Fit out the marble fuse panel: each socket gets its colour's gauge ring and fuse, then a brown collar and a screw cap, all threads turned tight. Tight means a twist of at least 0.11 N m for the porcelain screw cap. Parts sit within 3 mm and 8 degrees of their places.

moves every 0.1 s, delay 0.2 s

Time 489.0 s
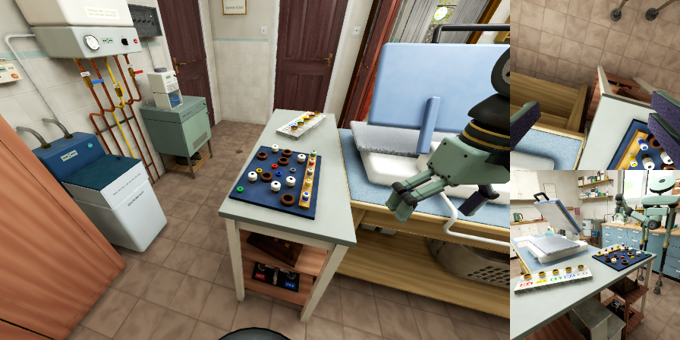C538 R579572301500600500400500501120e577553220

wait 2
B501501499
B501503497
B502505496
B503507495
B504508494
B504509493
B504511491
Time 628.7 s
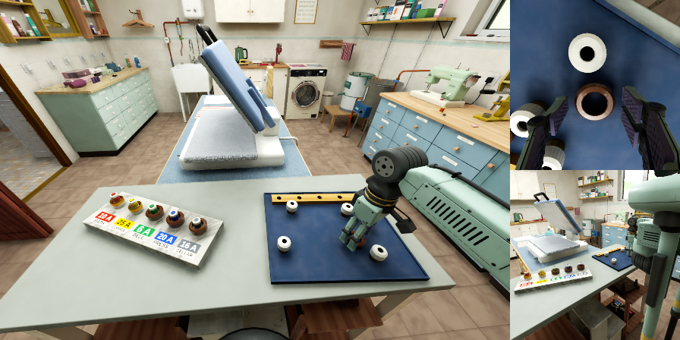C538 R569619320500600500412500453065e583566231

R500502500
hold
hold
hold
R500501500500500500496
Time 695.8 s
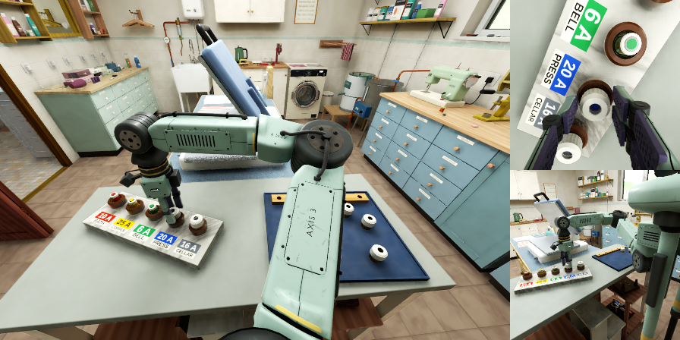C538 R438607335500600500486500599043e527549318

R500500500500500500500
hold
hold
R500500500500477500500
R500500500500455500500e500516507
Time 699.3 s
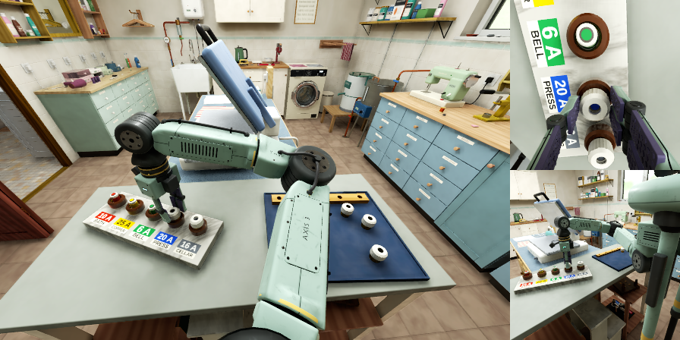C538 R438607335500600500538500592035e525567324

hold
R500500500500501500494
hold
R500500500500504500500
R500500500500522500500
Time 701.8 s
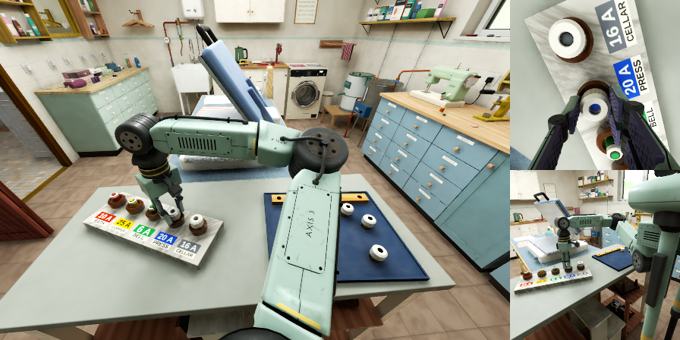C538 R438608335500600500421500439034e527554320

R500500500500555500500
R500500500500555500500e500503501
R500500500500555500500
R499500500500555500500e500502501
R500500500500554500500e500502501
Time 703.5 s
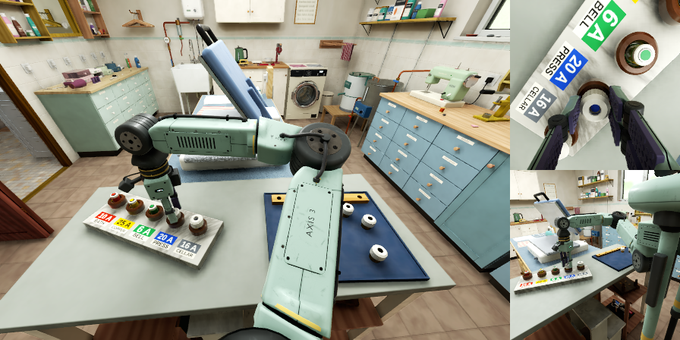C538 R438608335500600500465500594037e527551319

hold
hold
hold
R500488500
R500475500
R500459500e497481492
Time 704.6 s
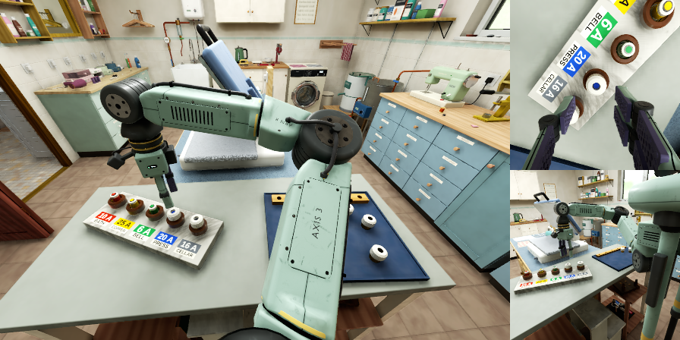C538 R447589335499600500457500590050e533545313

R558501506500468499500e543525484
R558501506500467499500e542516476
R557501505500468499500e539508470
R558501505500468499500e537502465
R557501505500468499500e533499463
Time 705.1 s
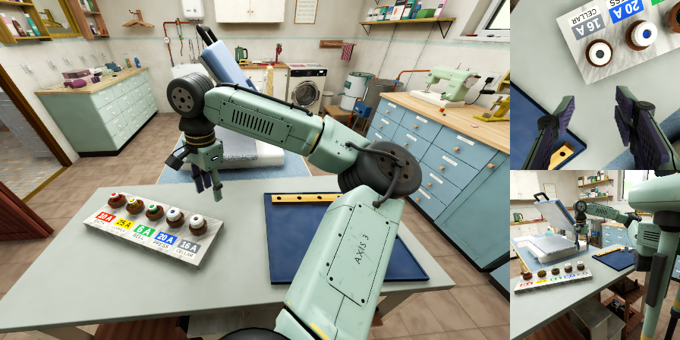C538 R473589337499600501419499559050e555555301

R558500506500468499500e530500463
R557500505500468499500e526500463
R556500505500468499500e522498464
R557500505500468499500e519498465
R557500506500468499500e516497466
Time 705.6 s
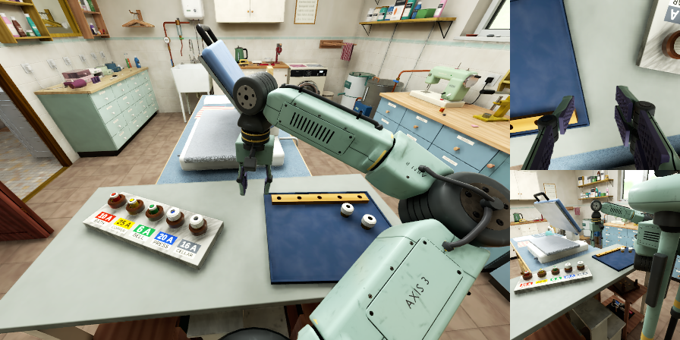C538 R503589339499600500400499506050e570555282

R555501506500468500500e512496469
R556501506500468500500e511499472
R556502505500468499500e509501476
R555504505500468499500e507502480
R556507505500468499500e506501481
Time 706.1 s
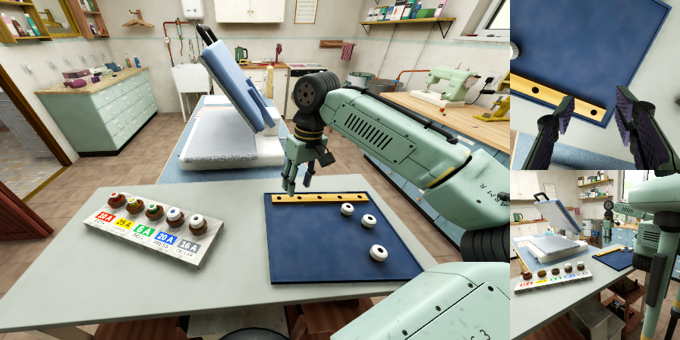C538 R533589342499600500413499451050e577555266

R555511505501468499500e506504484
R553517505501468499500e506509489
R549523505500468499500e505508489
R540531504500468499500e505511492
R529535503501469500500e506517496
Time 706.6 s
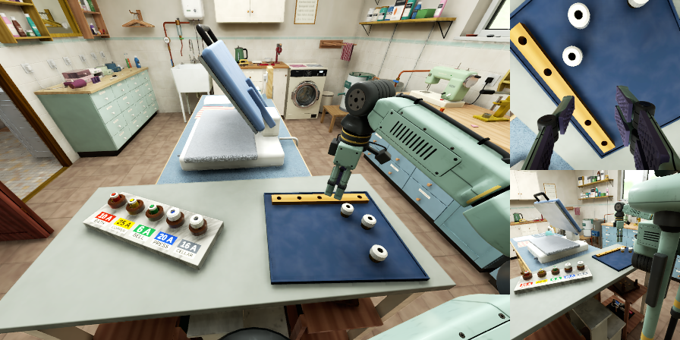C538 R564596344499600500459499409050e580558258

R516531502501477500500
R506522502501486499500
R500512501500494499500
hold
R500500500500500500500
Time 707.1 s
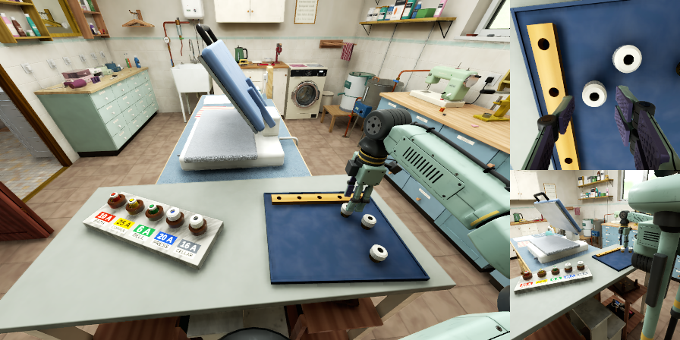C538 R573609345500600500493500400050e582565256

hold
R500501500
R500506500
R500512500
R500514500
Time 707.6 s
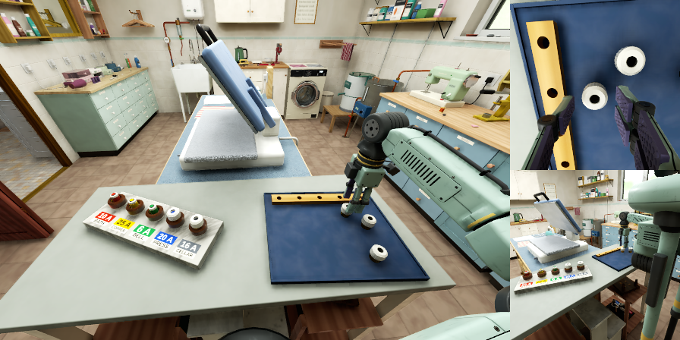C538 R573611345500600500493500400050e582566256

R500513500500500500479
R500509500
R500505500
hold
hold
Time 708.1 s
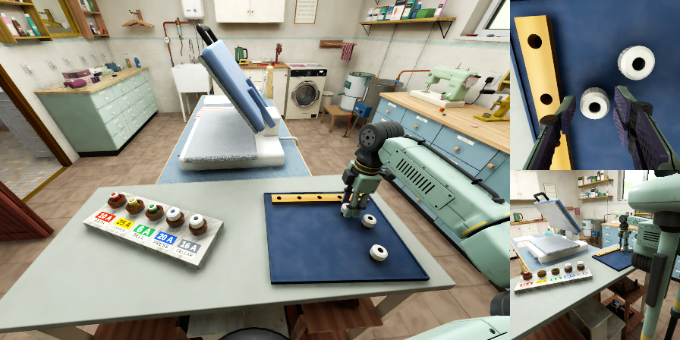C538 R573616345500600500493500400036e583569256

hold
R499488500e498490501
R495474500500499500494
R484462499500492500500
R472459499500485500500
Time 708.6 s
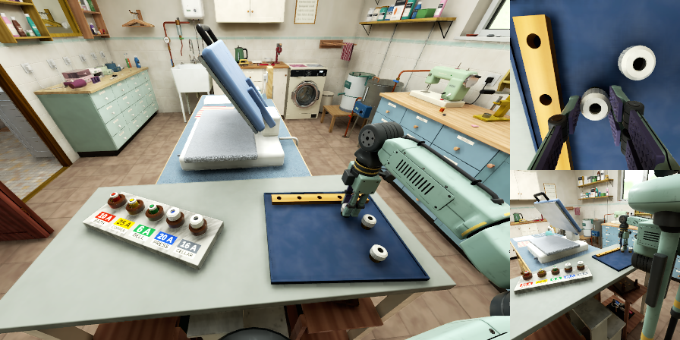C538 R573613345500600500493500400034e582566256

R460462499500478500500e493481510
R451471498500473500500e493486513
R446480498500470500500e493491516
R443487498499469500500e493495519
R443491498499470500500e492496522
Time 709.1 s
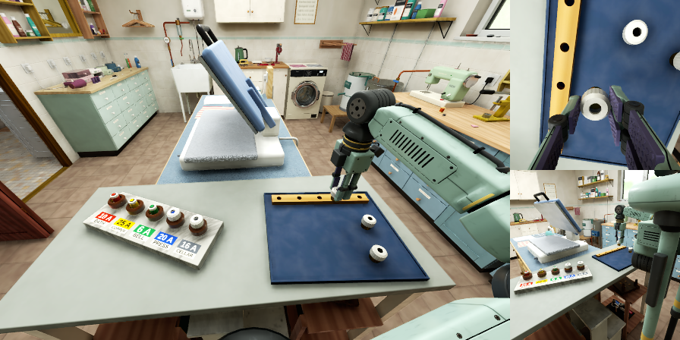C538 R554595344500600501529501404034e579559262

R441494498500470501500e489489521
R441497498500470501500e486483520
R441498497500470501500e485488525
R441499497500470501500e484497531
R442500498500470501500e482501534
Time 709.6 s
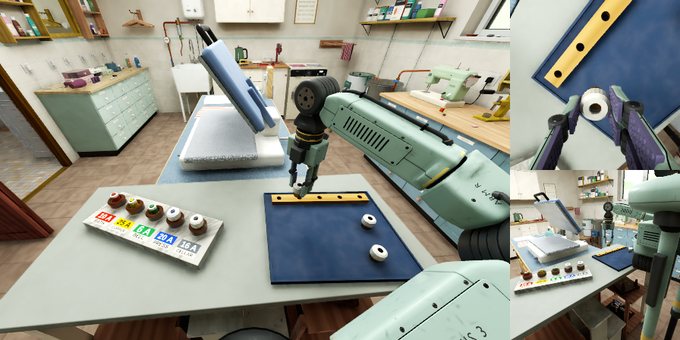C538 R523591344501600500575500434034e573553274

R441501498500470500500e478500537
R442500498500471500500e476500537
R441500498500470501500e472501538
R443500498500470501500e469501537
R442500498500470501500e465501537
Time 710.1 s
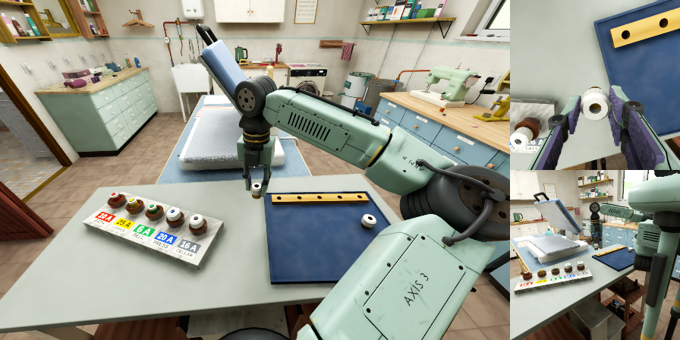C538 R493591343501600500598499482034e562553293

R441500498500470500500e461501536
R441500497500470500500e458502534
R441500497500470501500e455503532
R441499497500470501500e453502529
R441500498501470501500e451502525
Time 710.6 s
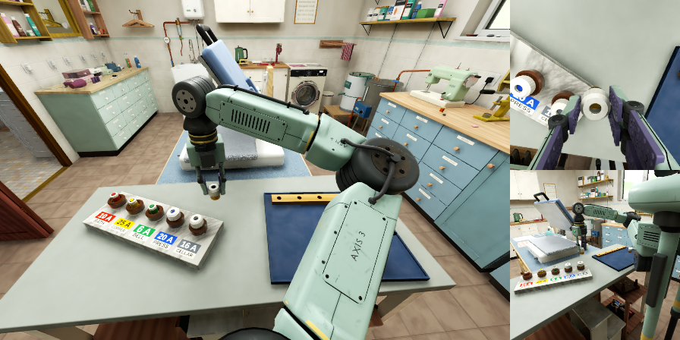C538 R462591342501600500593499536034e541553312

R442501498501470501500e449503522
R443502498500471501500e448504519
R446505498500471500500e450507516
R454511498501472500500e458508511
R468515499501478501500
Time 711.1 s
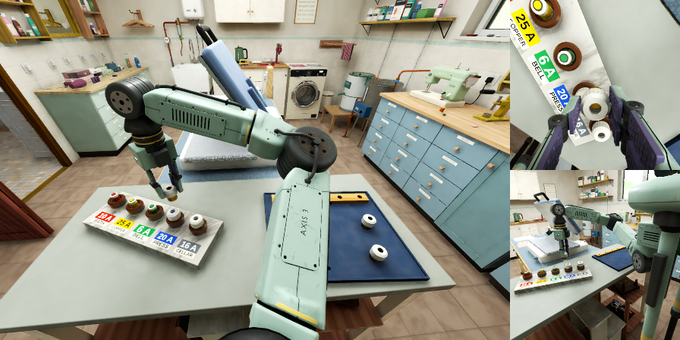C538 R431592342500600499561500579034e514555324

R484515500500487501500
R495510501
R499504501
hold
hold
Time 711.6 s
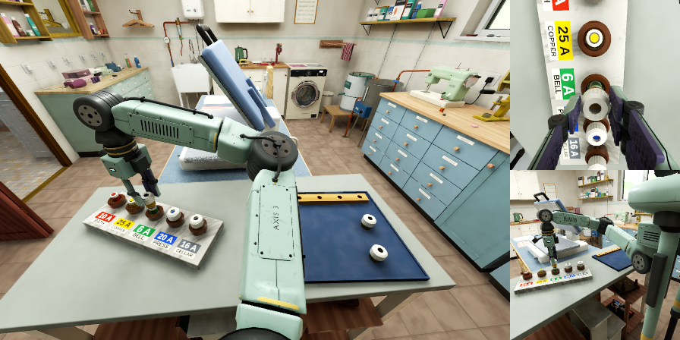C538 R419598341500600500537500593034e506559327

hold
R500501500
R500502500
R500504500
R500505500
R501506500
R501506500
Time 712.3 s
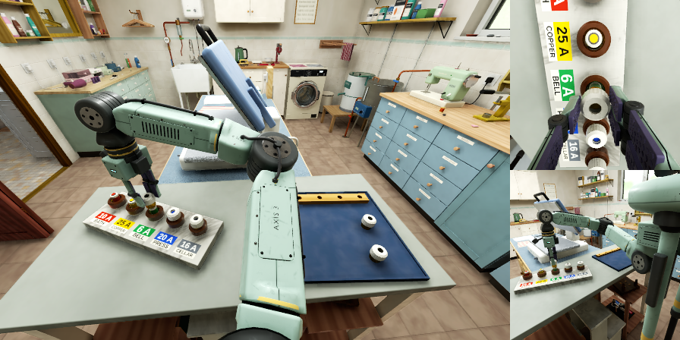C538 R419599342500600500537500593034e506560327

R500505500
R500505499
R500505499
R500506500
R500506501
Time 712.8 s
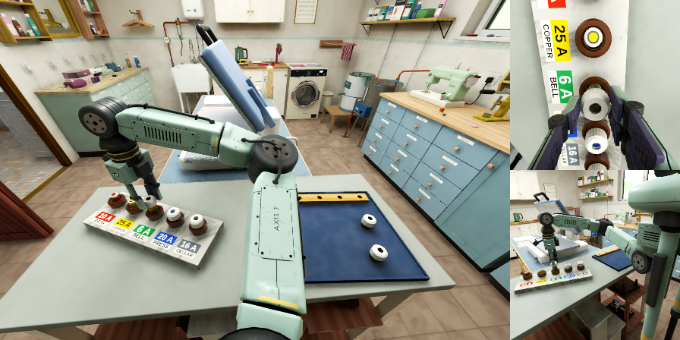C538 R419602341500600500537500593034e506561327

R500505500
R500505500e501500500
R500505500e501500500
R500505500e501500500
hold
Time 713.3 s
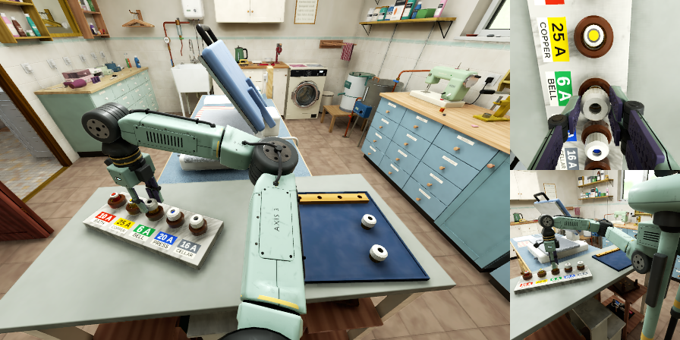C538 R419605342500600500537500593034e507562328

hold
R500501500500522500500
R500501500500545500500e502491497
R500501500500555500500
R500501500500556500500e501487496
